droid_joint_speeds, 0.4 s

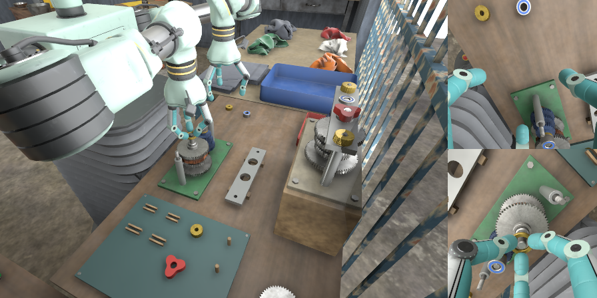R joints 105 24 -89 124 -109 107 59, 359 -59 136, 0 0 -100, -99 -12 0, 16, tips 0 -15 144, 14 8 145, -15 7 145. L joints 99 39 -78 128 -117 123 55, 367 152 152, 0 0 -100, 99 12 0, 95, tips 0 56 146, 48 -28 146, -48 -28 147. Torso joints 260. Base. Camera 620 -465 494, -29 69 -66, 93 37 -2

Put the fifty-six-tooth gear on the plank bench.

[0.07, 0.00, 0.04, -0.04, 0.06, 0.04, -0.05, 0.99, 0.000, -0.003, 0.003, 0.003, 0.002, 0.004, -0.004, 0.002, 0.004, 0.00, 0.00, 0.00, 0.00, 0.00, 0.00, 0.00, 0.33, 0.000, 0.000, 0.000, 0.000, 0.000, 0.000, 0.000, 0.000, 0.000, 0.000, 0.000, 0.000, 0.000]
